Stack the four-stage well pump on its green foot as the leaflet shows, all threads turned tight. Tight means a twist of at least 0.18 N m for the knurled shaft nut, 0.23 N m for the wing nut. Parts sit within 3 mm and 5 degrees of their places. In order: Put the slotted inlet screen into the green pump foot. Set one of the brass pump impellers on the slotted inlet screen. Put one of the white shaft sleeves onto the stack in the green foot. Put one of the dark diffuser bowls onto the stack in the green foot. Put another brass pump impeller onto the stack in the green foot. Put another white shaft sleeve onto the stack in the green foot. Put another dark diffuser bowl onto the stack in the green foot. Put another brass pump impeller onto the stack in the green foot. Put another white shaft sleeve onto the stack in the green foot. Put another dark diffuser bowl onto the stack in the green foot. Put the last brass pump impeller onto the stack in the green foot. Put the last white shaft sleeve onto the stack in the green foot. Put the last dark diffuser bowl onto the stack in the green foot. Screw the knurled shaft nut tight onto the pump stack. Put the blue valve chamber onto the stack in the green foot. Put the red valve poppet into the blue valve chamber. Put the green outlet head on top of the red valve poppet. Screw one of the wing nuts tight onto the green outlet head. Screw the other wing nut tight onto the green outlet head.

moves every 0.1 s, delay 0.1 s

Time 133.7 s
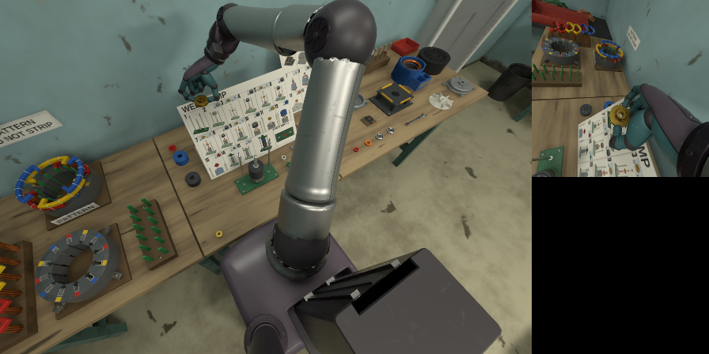C560 R452621383500596473400500500024t516520607i516573608m506545563r490543556l478542551e528546331 E469560

R528509481500476499500
R528509480500476500500
R529510480499477500500
R529510480499477500500
R528509480500477500500
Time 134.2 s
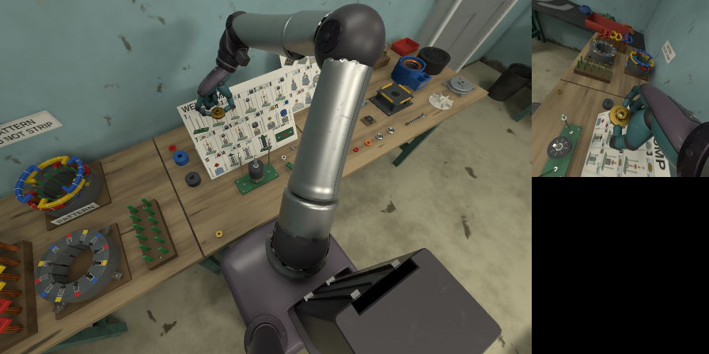C560 R465625375510596475407500464024t516520606i516573608m506545563r490543556l478542551e532548333 E469560

R528510480500476499500
R529510480500476499500
R529512480500477499500
R529514480500477500500
R528520480499477500500
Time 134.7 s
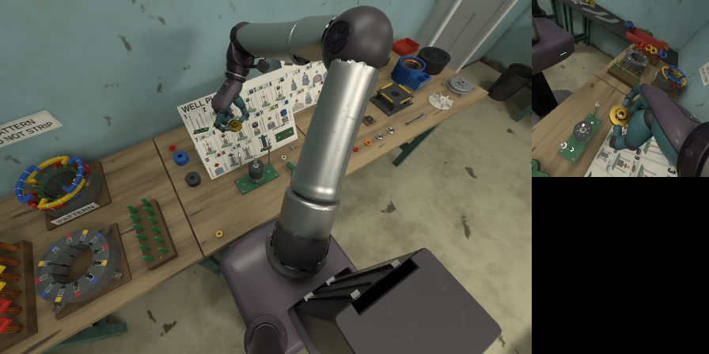C560 R478630366518596480426500433024t516520606i516573608m506545563r490543556l478542551e535548332 E469560

R528527480499477500500
R525535482499479500500
R521541485500483500500
R514540490500488500500
R508534494
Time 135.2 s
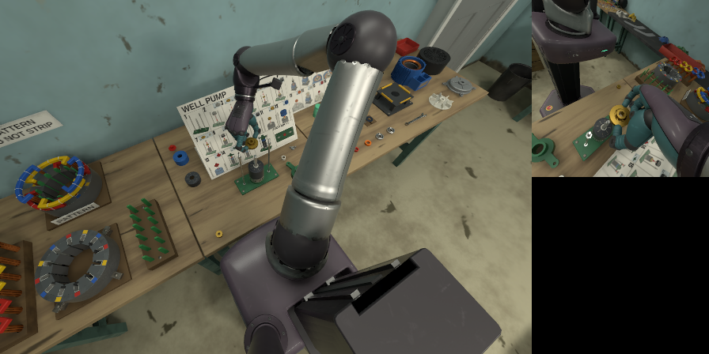C560 R490643359524596486451499413024t516520606i516573608m506545563r490543556l478542551e538551334 E469560

R503523497
hold
Rt501507498i501493498
R500500499t501505499i501495499
Rt501504499i501496499m500500501r500500501
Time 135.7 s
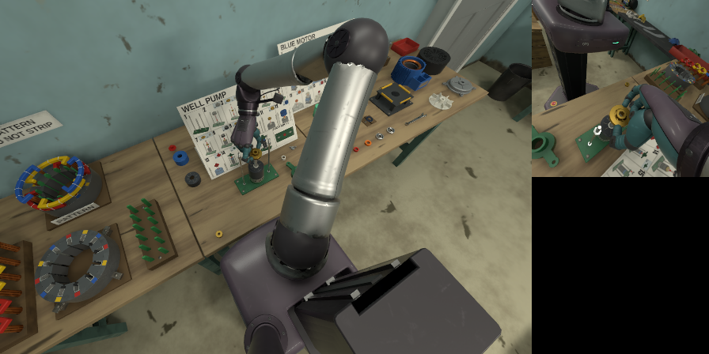C560 R492653357524596488456500410024t516520606i516573608m506545563r490543556l478542551e538555338 E469560

Rl501500501
Rm500500502
Rr500500501
hold
R500500499
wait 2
R500499499
hold
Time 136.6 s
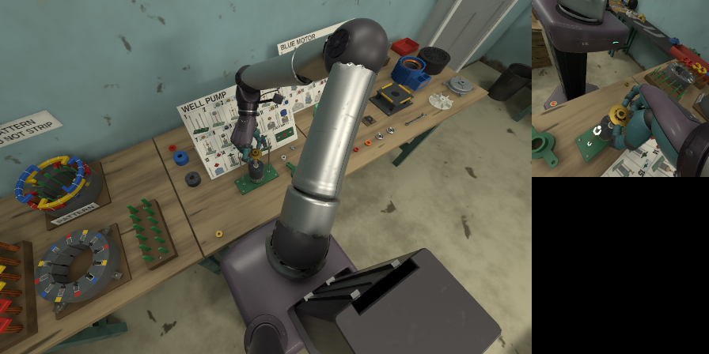C560 R492653357524596488456500410024t517520607i517574608m506545565r490543557l479542552e538555338 E469560

hold
R500500499501501499500
R500502499501503499500
R499506499
R500511499500503500500
R500516500
R500520499
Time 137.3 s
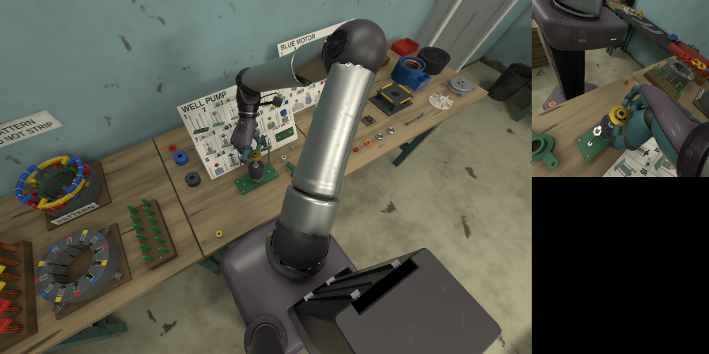C560 R491655357525596488453501412024t517520607i517574608m506545565r490543557l479542552e538555339 E469560

R500526499
R500531499
R500529499l500499501
R500523499t500505499i500494499m500500499l500499500
R501513499t500506498i500494498r499500499l500500499
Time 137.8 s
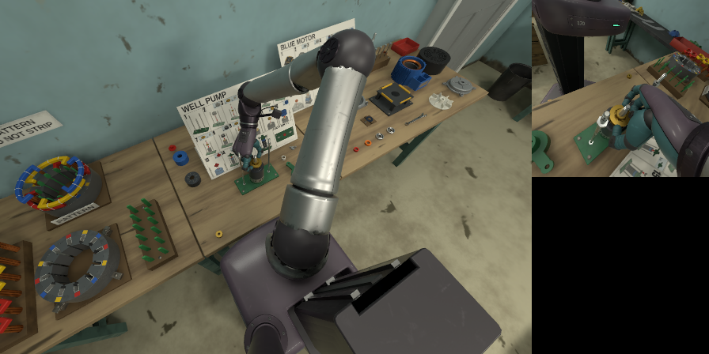C560 R491668357525596487453500412024t517520607i517573608m506545565r490543558l478541552e537562344 E469560

Rt500505499m500500498
Rt500504499i501496499m500500499
Rm500500501l501500501
Rr500500501
Rt500503499i500497499l500500501
Rt500501500i500499500m500500499r500500499l500500499
Rt500499500i500501500r500500499
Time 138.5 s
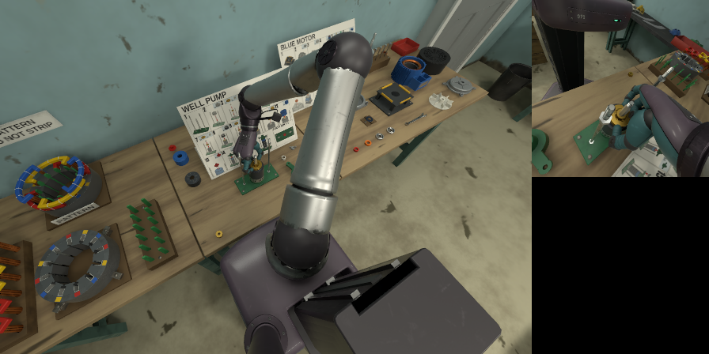C560 R491670358525596487453500412024t517520607i517573608m506545565r490543557l479541552e537563346 E469560

Rt499497500i500503500l500500499
Rt499497500
hold
R499499500t500499500m500499503r500499502l500500501
R494496502m500499506r500499504l501498503
R489493505m500499507l501498505
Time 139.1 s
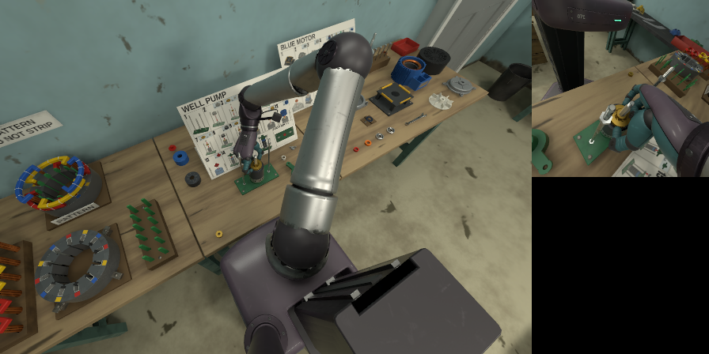C560 R491670358525596487453500412029t516517607i516577608m506545564r490542557l478541551e537563346 E469560

R490493504m500500506r500497504l501499503
Rm500500505r500498504
Ri499501500m500500503l500500502
Ri498502500
Rr500501502
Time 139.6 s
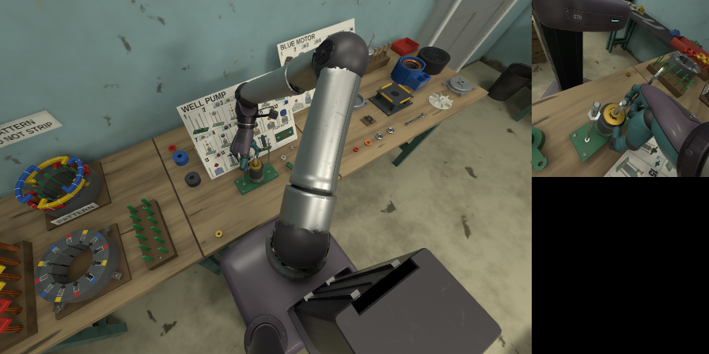C560 R489669359524596488453501411028t516516607i517576608m506543573r490539564l478539557e536563346 E469560

R498496500t501505500i499495500m500500501r500501502l501500503
R499482500
R501465500499502499500i500495500
R506449500499504499500t500503500i500496500
R512440500499505499500
R519436499499506499500
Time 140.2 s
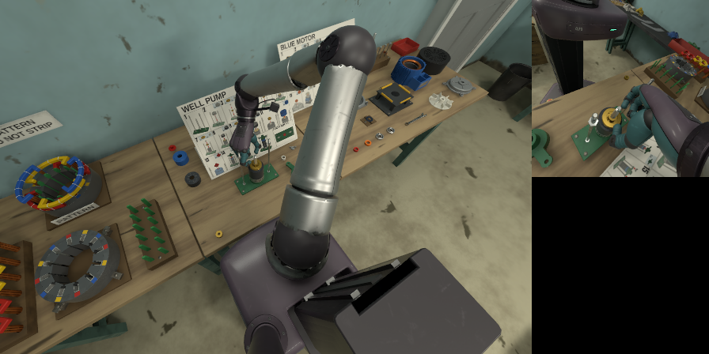C560 R490660359524596488453501412019t517522607i518568608m506543574r490540566l479539560e537558342 E469560

R528438499499507498500t500502500i500499500
R536444499499509498500t500501499i500497499m500500499l500500499
R543448499498511498500t501502500i500500499m499500500l500499500
R549454500498512498500t500501499i500498499m500500499l500500499
R554459500498513497500t501501500i500501500m500500501l500500501
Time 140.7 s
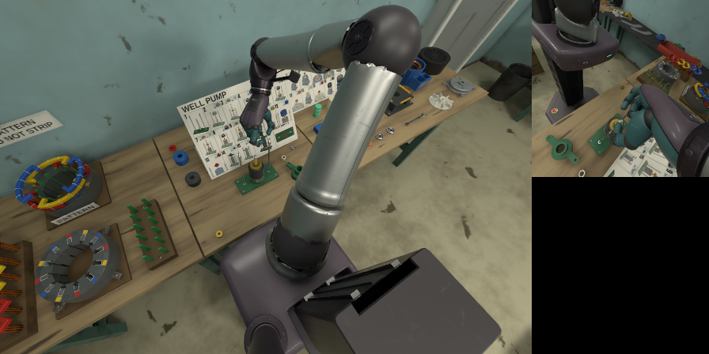C560 R502633359524596484443501418016t517524606i517567607m506543574r490540566l479539559e542545325 E469560

R558464500498514497500t500501500
R560469500497514497500
R563475500497515498500l501500500
R564482500497516498500
R565495500497518497500
